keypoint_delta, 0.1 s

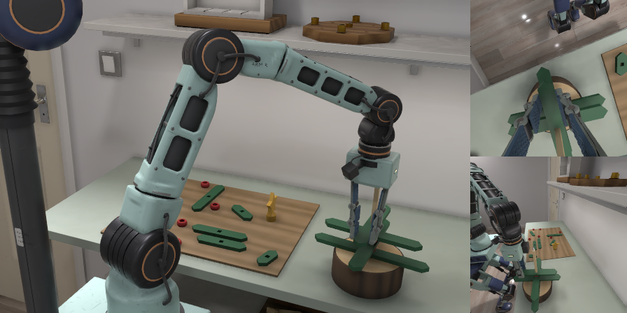R 286 582 1012, 0 100 1, -86 0 50, 29. Base. Camera 746, 1 38 93, 100 -2 0

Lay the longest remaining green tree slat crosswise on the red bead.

R500500500513500492487500508
